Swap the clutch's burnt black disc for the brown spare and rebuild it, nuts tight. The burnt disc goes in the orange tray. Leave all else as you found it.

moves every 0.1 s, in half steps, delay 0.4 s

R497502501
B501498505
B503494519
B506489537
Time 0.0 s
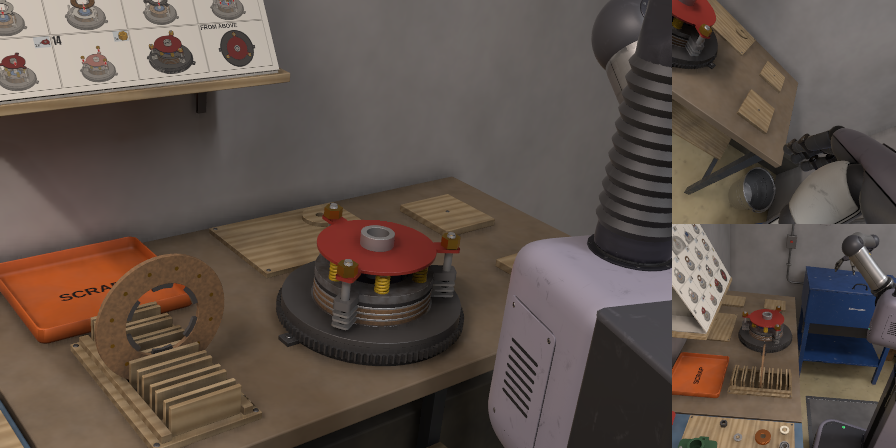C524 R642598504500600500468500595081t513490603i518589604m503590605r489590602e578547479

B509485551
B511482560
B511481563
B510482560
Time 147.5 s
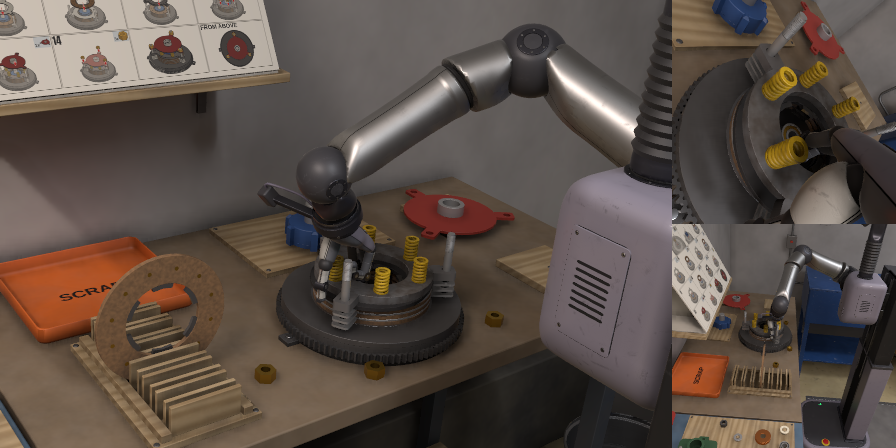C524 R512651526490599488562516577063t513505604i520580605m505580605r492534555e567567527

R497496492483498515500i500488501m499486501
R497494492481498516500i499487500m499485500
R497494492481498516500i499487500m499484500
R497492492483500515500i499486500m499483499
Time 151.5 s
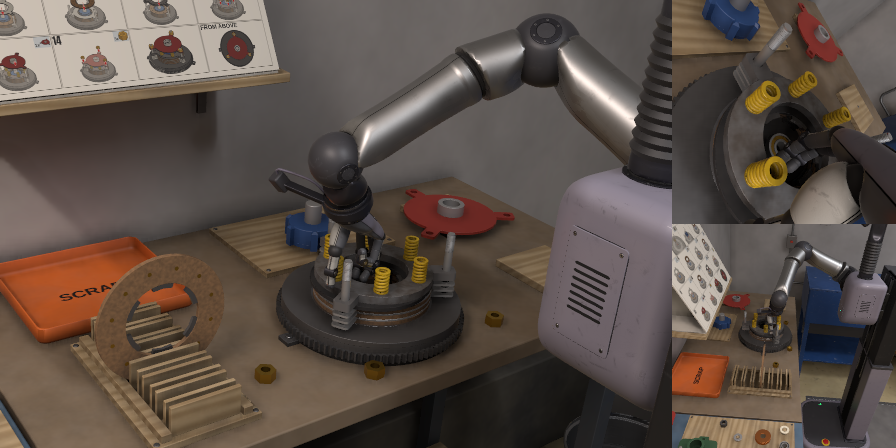C524 R516648530489599487562517577056t513505604i520574605m506573605r492534555e572564530

R487506479
R489504480
R489502480
R489500480499500502500e487520499
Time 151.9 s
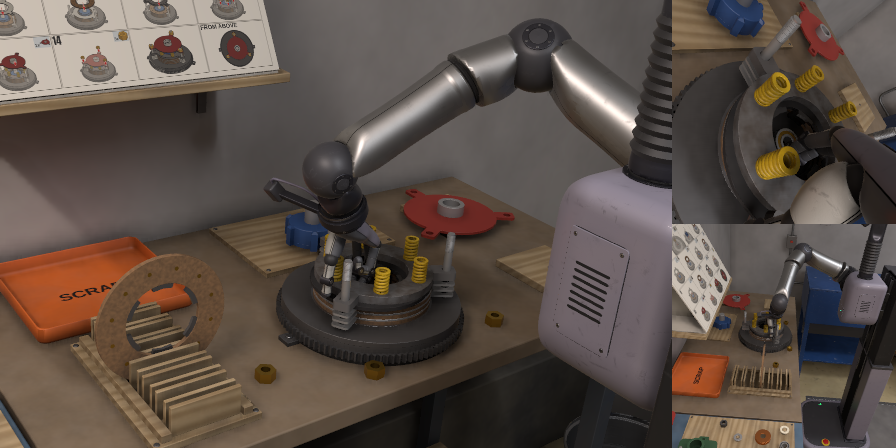C524 R514650527490599487562517577057t513505604i520574605m506574605r492534555e569566528

R490500483497500503500i500494500m499495500
R493500486493500506500i500492501m499492500
Ri499489501m499490500
Ri499488501m499489500
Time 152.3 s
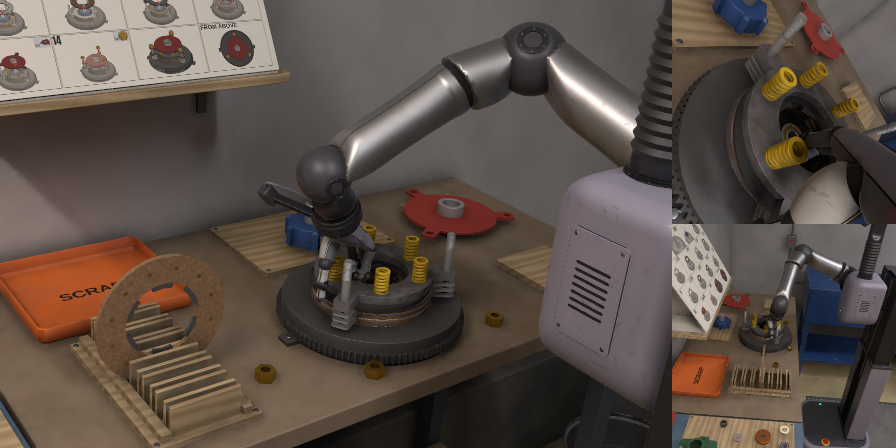C524 R512650526490599487562517576062t513505604i520580605m506579605r492534555e567566526

Ri499486501m499487500
Ri500485501m499486500
Ri500484501m499485500
Ri500483500m499485499
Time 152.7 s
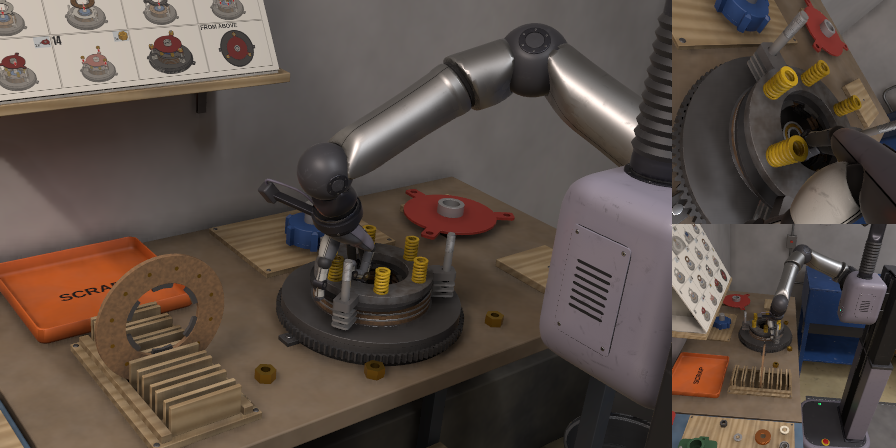C524 R512650526488598485562519576063t512505604i520580605m505580605r492534555e568567528

R493498484493498506500i499483500m499484499
R495494485489498511500i499482500m499484499
R495490487486498514500i499482500m499483499
R495488487486500514500i499481499
R493488486486500514500i499481499m500483498
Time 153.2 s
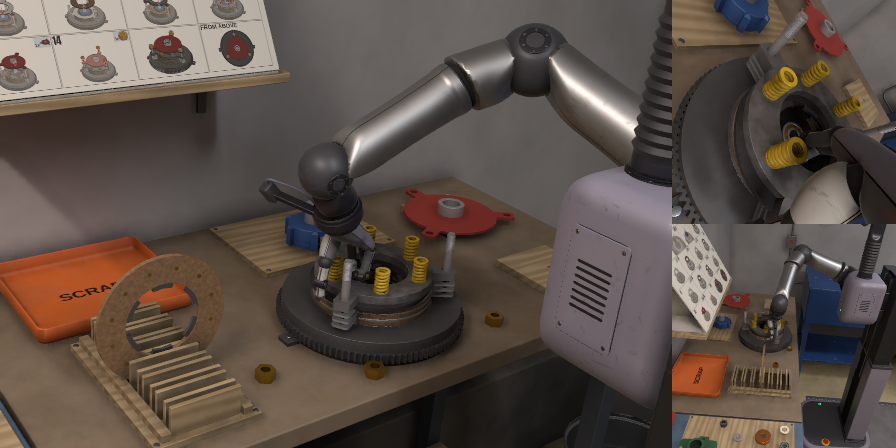C524 R512650526488598485562519576061t512505604i520578605m505578605r492534555e569567528

R493486484486500512500i499481499m500483498
R493488484490498509500i499480499m500482497
R492488484
Ri499479498m499481497
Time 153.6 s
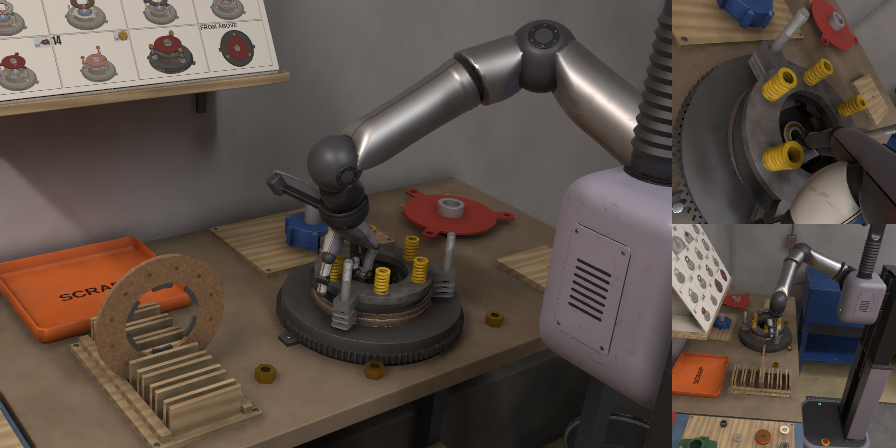C524 R513649527481595477561530574060t512505604i520577605m505577606r492534555e573566532

Ri499478498
Rm499481496
Ri499478498m499481496
hold
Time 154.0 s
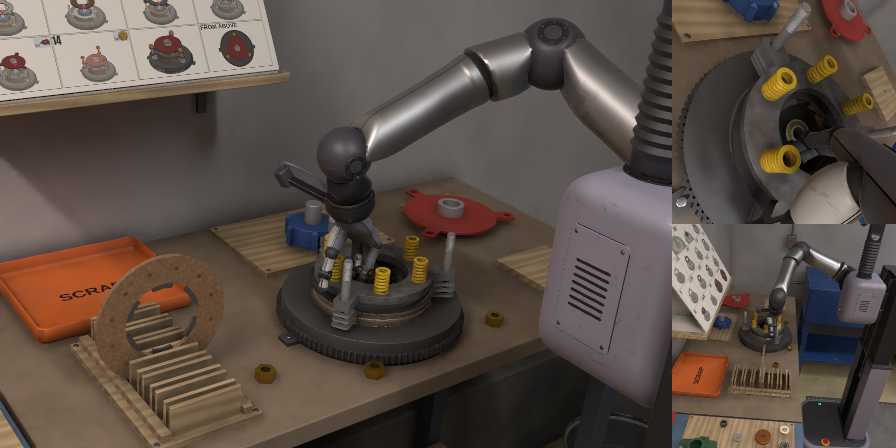C524 R513649527478594473559535573059t512505604i520577605m506576606r492534555e575565533

R493492484498500504500i499478498m499481496
R495490487496500505500
R496488490495498507500i499478498m499481495
R496486490495498507500
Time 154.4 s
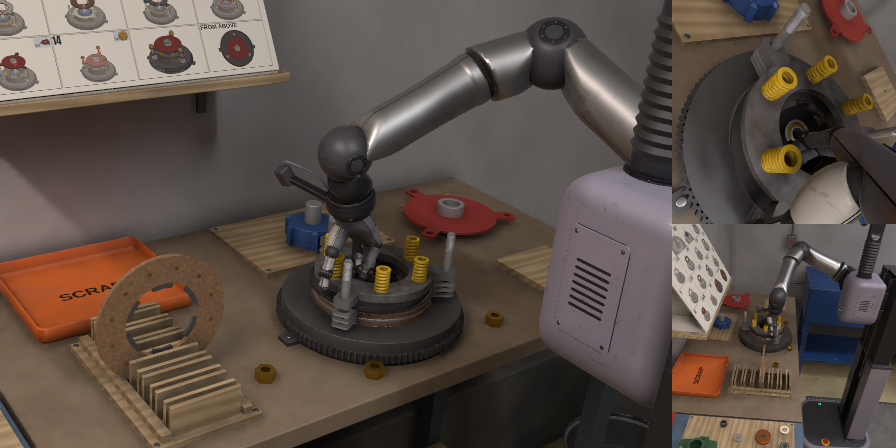C524 R513648527478594473560535572058t512505604i520575605m506575606r492534555e575565534

R496484490496498505500
R494486489496500505500m499485496
R495488487m499487496
Ri498484498m499488497
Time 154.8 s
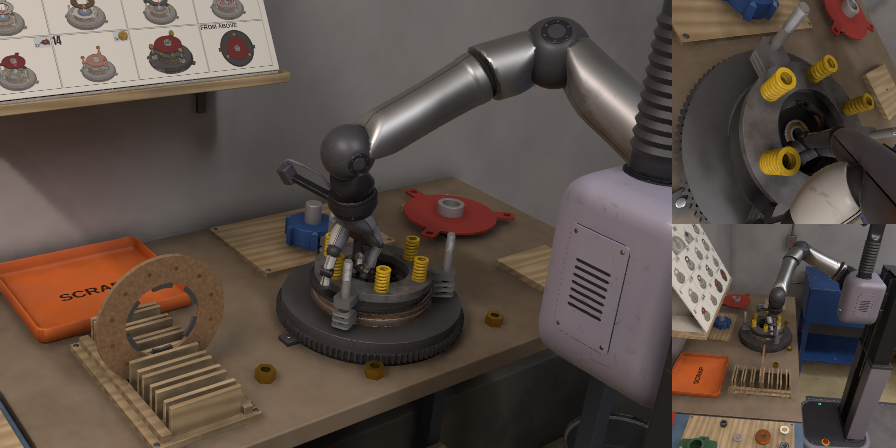C524 R514648528476593471559537572055t512505604i520572605m506572605r492534555e578565535

R493492486499498502500
Ri499486499m499490498
R494492484m499491498
Ri499487499
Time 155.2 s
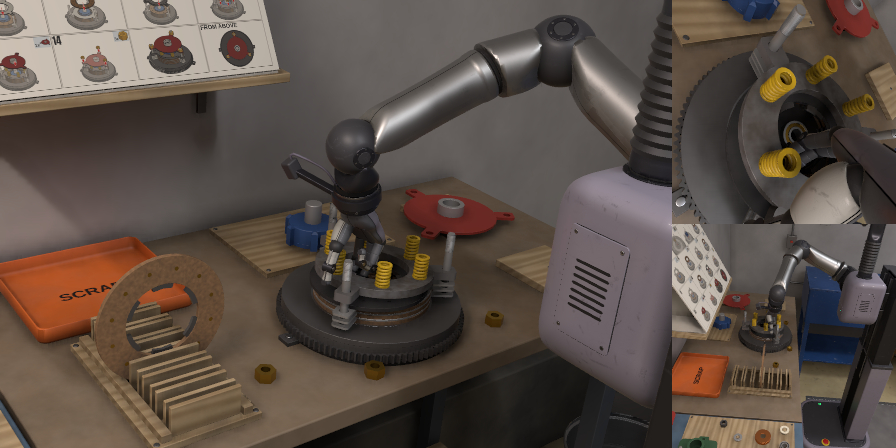C524 R514647528475592469558540571052t513505604i520570605m505569604r492534555e579565536

Ri499487499m500492498
R495490487495500507500i499488499
R498488490486500512500m500493499e521518522
R499486493481500516500i499488499e533524531
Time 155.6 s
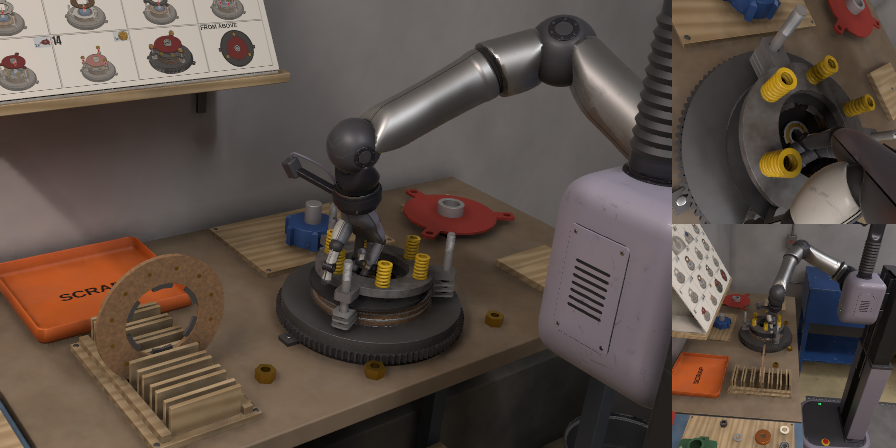C524 R514647528475592469558540571053t513505604i520571605m505570605r492534555e579565536

R500486494479498519500i499488499m500493499
R500486494479498519500
R499484493479498519500i500489499m500493499
R499486493480500518500
R497488492483500515500m499493499
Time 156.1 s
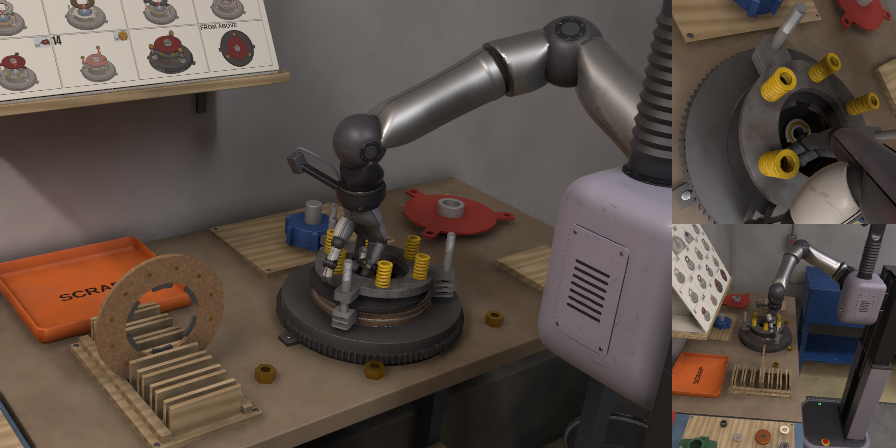C524 R514646528469587462555549567054t513505604i520572605m505572605r492534555e585567540

R494490489488500512500m499493499
R493490486492498508500m499494499
Rm500494499
R493492486i499487500
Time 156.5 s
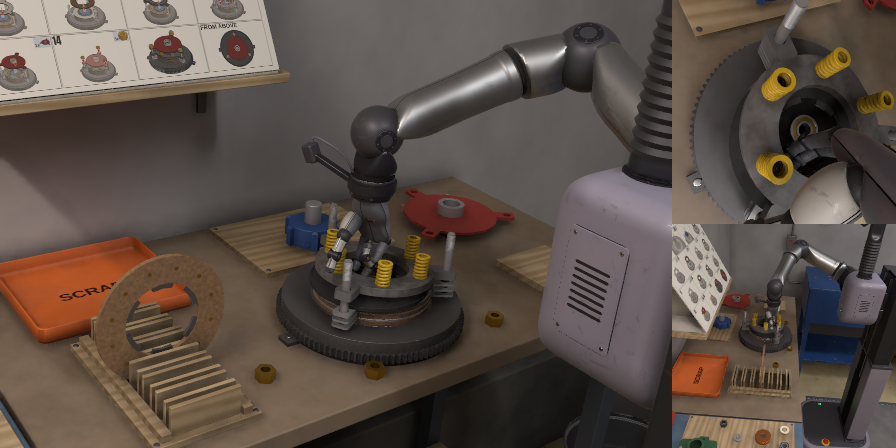C524 R514645528461578451549563560055t513505604i520573605m505572605r492534555e592569544

R493492486498500504500
hold
Ri499485500
Rm500494499
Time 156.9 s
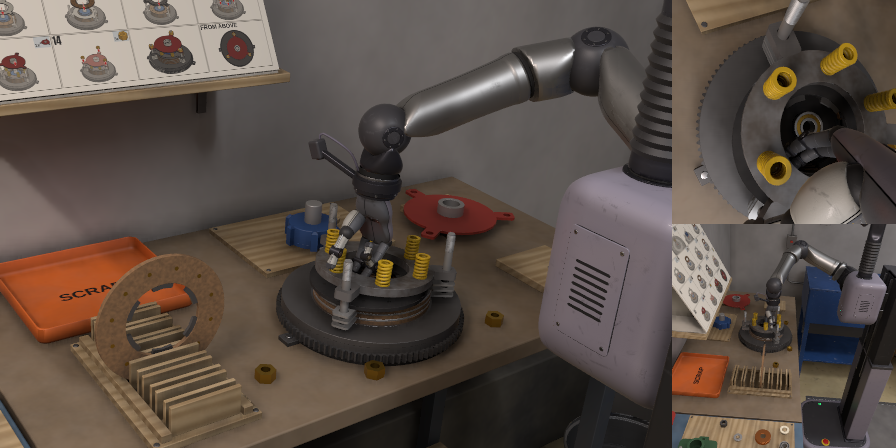C524 R514645528458574448547567557057t513505604i520575605m505573605r492534555e593570545

R496490490498498504500
R497486492496498505500i499484500
R499486491495496507500
R500486489495492507500i498483499
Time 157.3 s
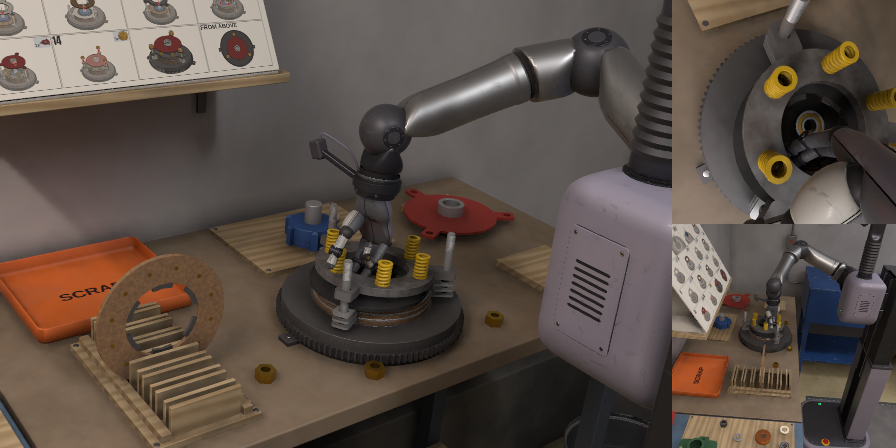C524 R514644528457573447547568557057t513505604i520575605m505573605r492534555e593570545

R502488486495488507500
R502488484496486505500m500494499
R501490483i499482499
R496490483499498502500m500494499
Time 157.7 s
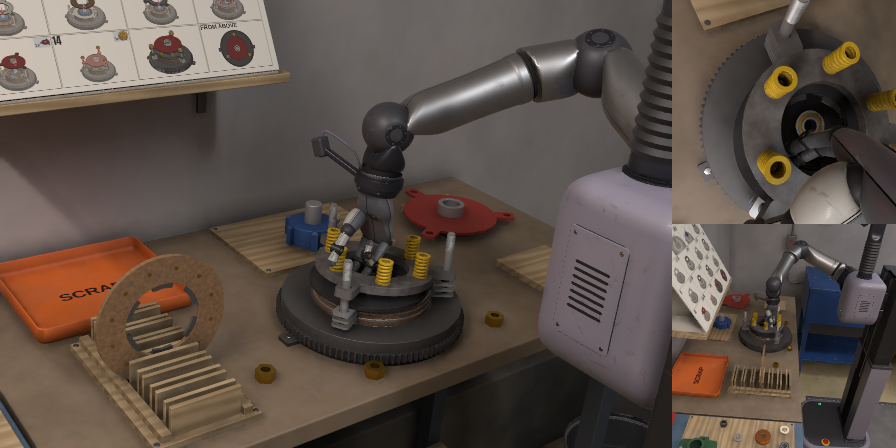C524 R514644528456571444544571555057t513505604i520575605m505573605r492534555e595570546

R493490486499506502500e488514502
R492490488499510502500i498481499
R494490489499504502500
R495490485501498503500
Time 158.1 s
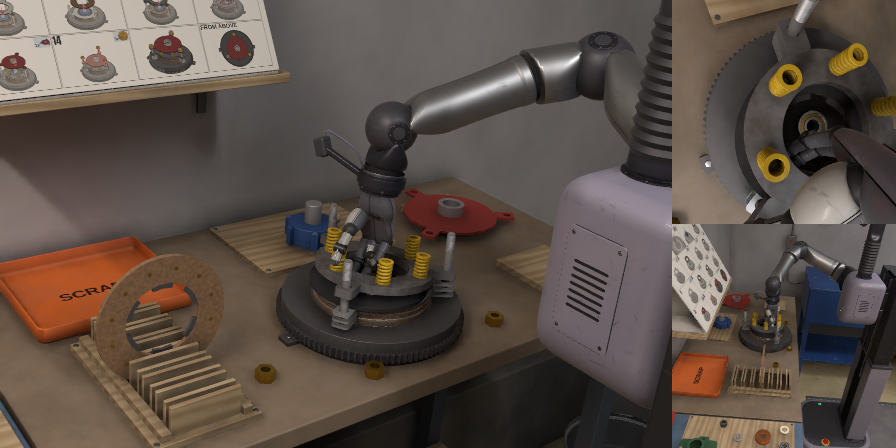C524 R515644528458569441540572556057t513505604i521575605m506573605r492534555e596571547

R498492484501494503500i498480499
hold
hold
R495490485i498480499m499495500
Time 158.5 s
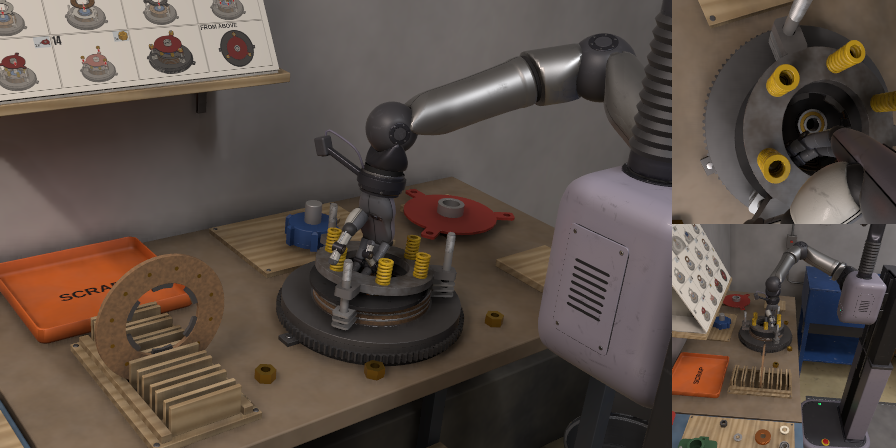C524 R515644528456568442542573554057t513505604i520575605m506573605r492534555e597572547

hold
Rt500503500i499486500m500496500
R496492488t500511500i500496500m500499500
Ri500493500m500494499
R498496490t502528495i499482500m499484497r500500498
R499500493t504541484i498470497m499473493
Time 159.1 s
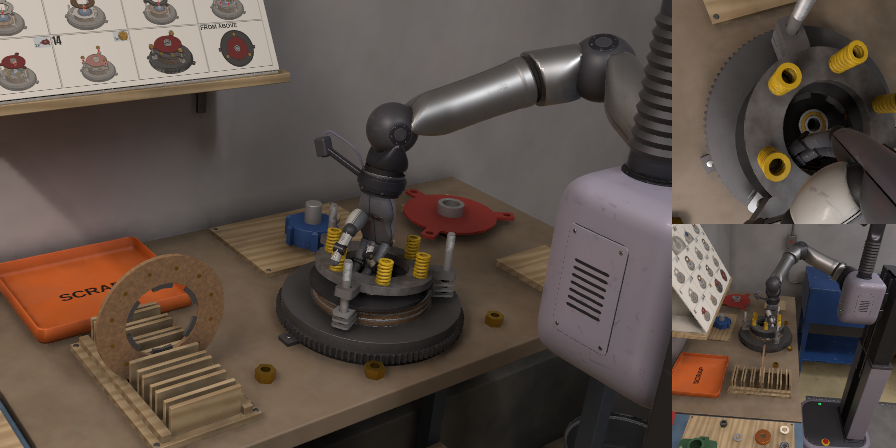C524 R515644527457568441541573555057t513505604i520576605m505573605r492534555e597572547

R500500494500498500500t505542478i497466495m499470491r500500497
R500496489502496501500t503523487i498472495m499477492
R503494488502492501500t498470509i500492501m500497501r500500502
R505496487502486501500t498463509i500491500r500500503
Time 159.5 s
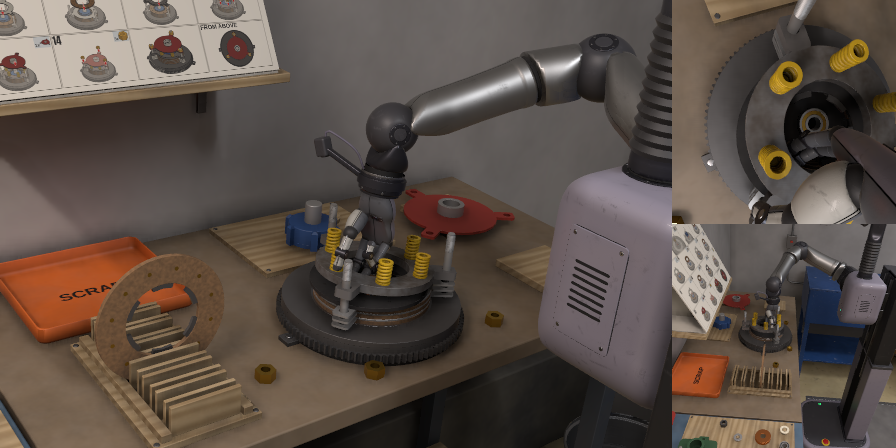C524 R515644527457568441541573555023t514534600i520572605m505568605r492534554e597572547

R509496484503482499500t497459507i499490499m501496500
R511496485503478499500t499489501i499488499
R511496485503480499500t500504500i498487499m500495499
R508496486502484501500t500509500i498486499
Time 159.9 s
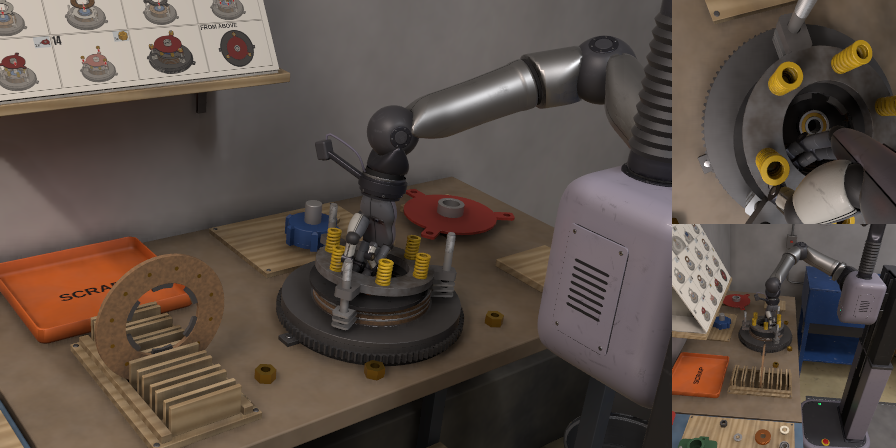C524 R515645527459568439538574556032t513523604i521570606m505566606r492534554e597573548

Rt500506500i498485499m499495499
R503496488503498499500i498493500m499496499
R500498489505500498500t500505500i499498500m500499500
R499500491506500496500t500505500i499500500
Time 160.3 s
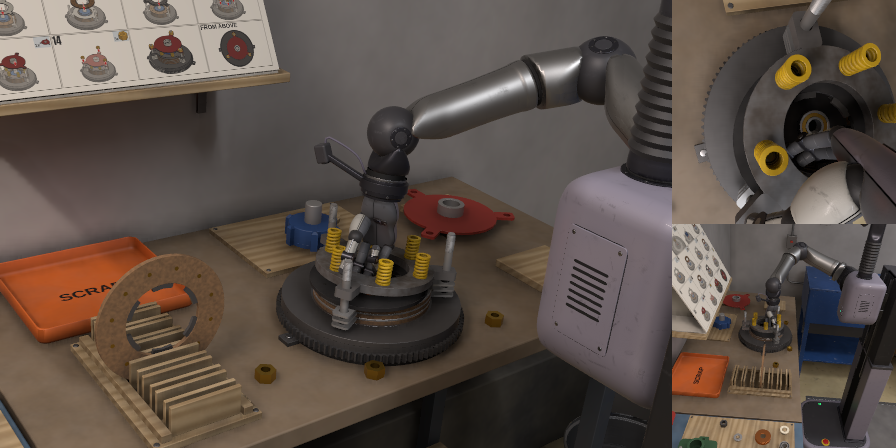C524 R517645526466568435532573561040t513513605i521568605m506564606r492534555e598573548

R500502494508500497500t500502499i499498500m500497499
R503504497t501517495i498489499m499489496r500500499
R503502497508500497500t504534485i498480496m499480492r500500498e486510498
R502500494509500495500t506541476i497474493m499476489r500500497
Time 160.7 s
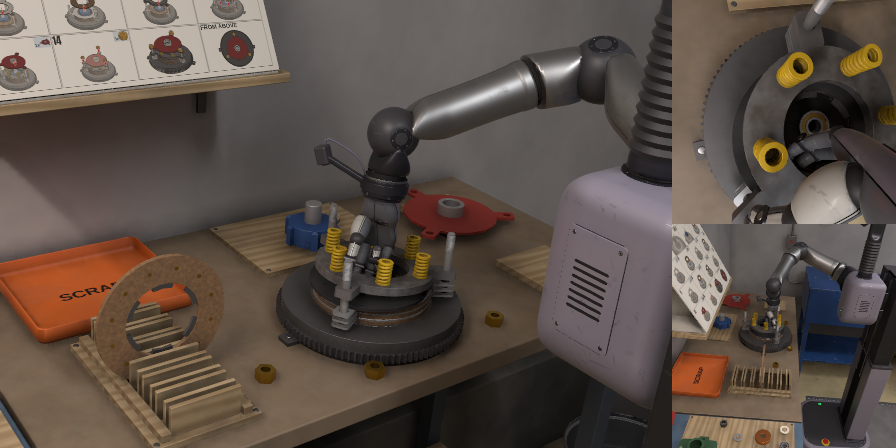C524 R517645526468570436532572562035t513518605i521568605m506564606r492534555e597573547

R501496492511500494500t506535476i497473491m499475487
R500494494513500495500r500500498
R502492494514500493500t506532478i497475492m498474486r500500498
R503490493516500494500t506530480i498476493m499475486r500500498
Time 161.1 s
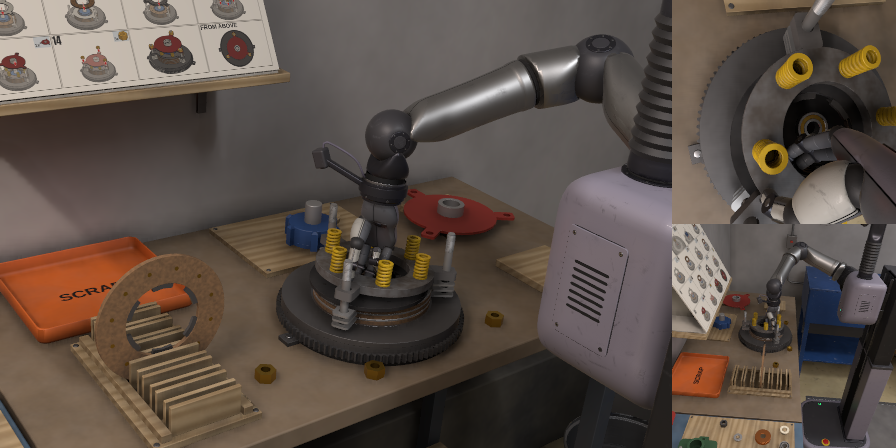C524 R517646526469572438533569565017t514532601i520563605m506560605r492534553e596573547

R502488494516500494500t505527483i498478494m499477488r500500498
R502484494516500494500t504523486i498480495m497480490r500500498
R502482496t502520490i498482496m496481491r500501498
R502478494513500495500t502517492i498483497m497482492
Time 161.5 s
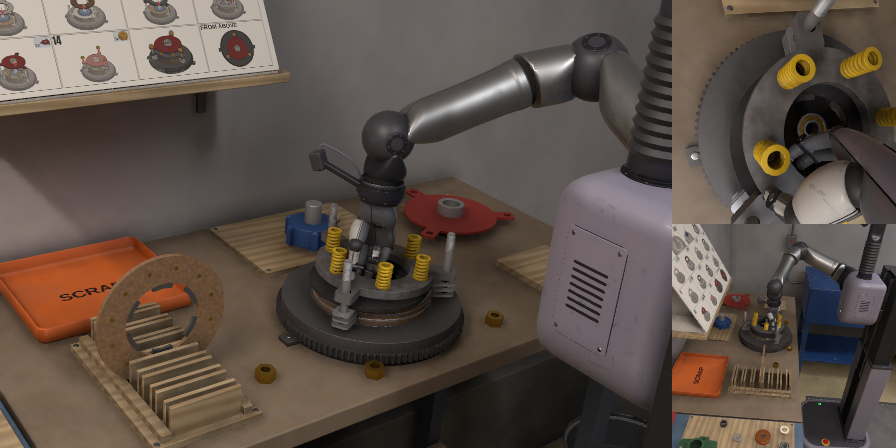C524 R517647526471576441534565567015t514534600i520563604m507560605r492534551e594571546

R502476494513500495500t503516493i498481496m499481491r500501499
R502476494513500495500t503518491i498481496m499482492r500501499
R502480494513500495500t503520490i498480495
Rt503523487i498477494m499479490r500501499
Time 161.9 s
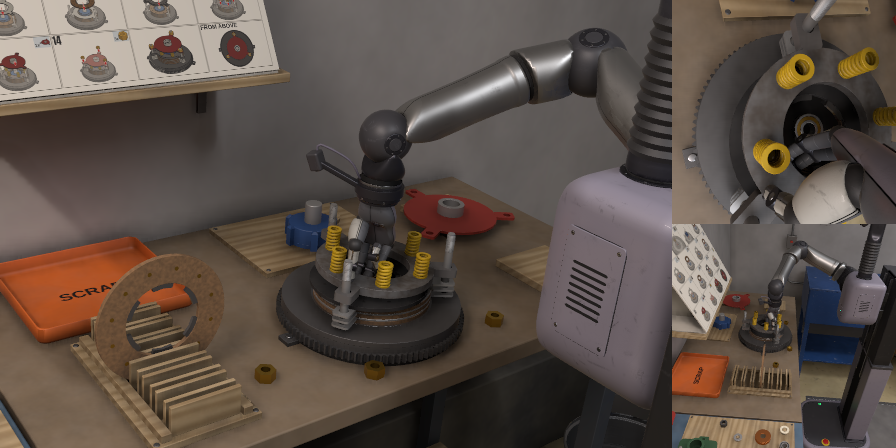C524 R517646526472578444536563569017t513534600i520565605m505561606r492535548e593570545

Rt504527483i498474493m499476488
Rt505529481i498472492m498475487
Ri497473492
R502486496t504527483i497475493m498477488
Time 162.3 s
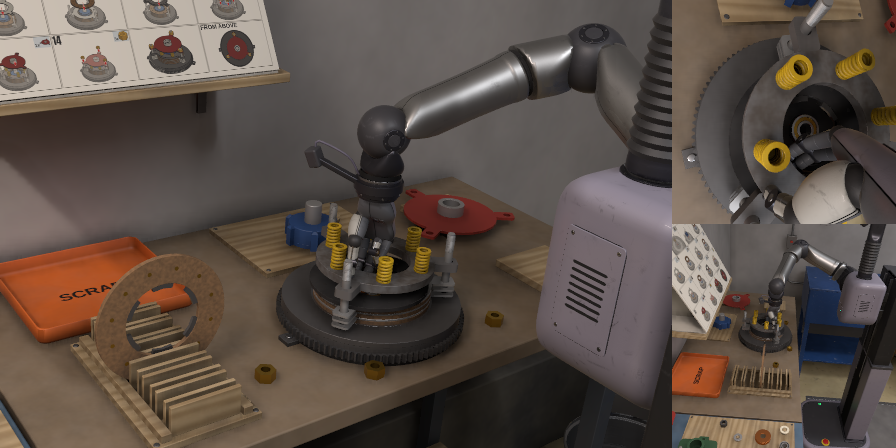C524 R517645526473580446536560571018t514534600i520567605m506561606r492536547e592568544

R502476496509500495500t504525485i497476494m499478489
R502464496509500493500t504524486i498477494m500479490
R502454496t504523487
R502450496509500495500i498477494
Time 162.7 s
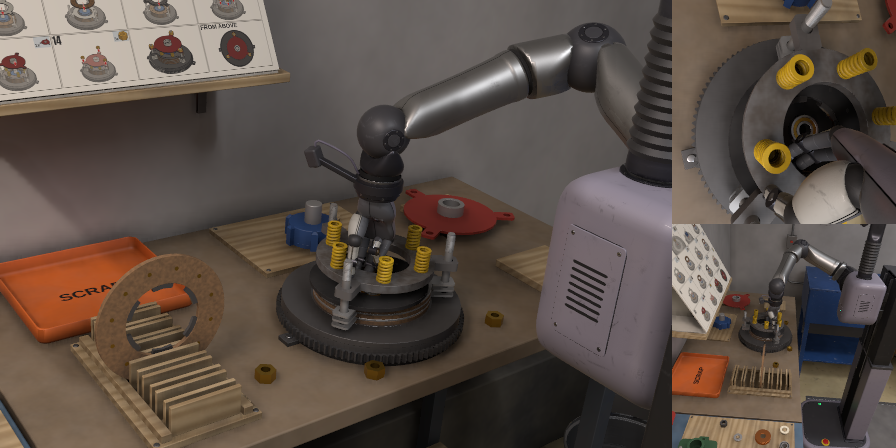C524 R517644526473580446536560571017t513534600i520566605m505561606r492536547e592568544

R503450497t503522488m498480490e492490492
R502452496t503521489i498478495
R503452497508500497500
R504442500
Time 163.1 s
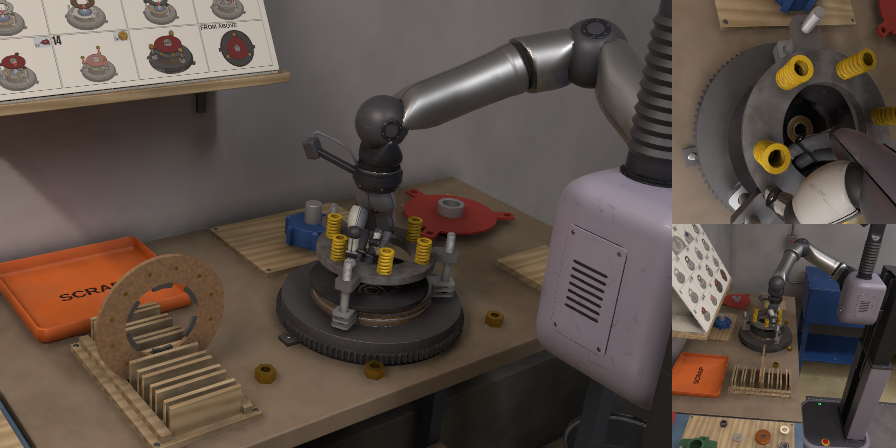C524 R517640526474580446538559571017t514534600i520566605m507561606r492536547e592566543

R504440500507500499500
R503444499505500498500t504522487i497477494
R503462499
R503476499
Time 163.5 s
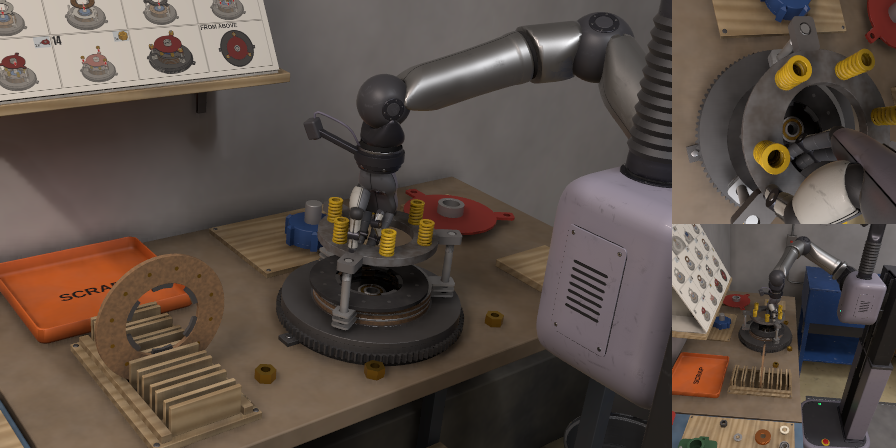C524 R517631526474580446537560571017t513534600i520566605m505561606r492536547e594563543

Rt505524486i498476494m499478490
Rt505525485i499475493m499478489
hold
hold
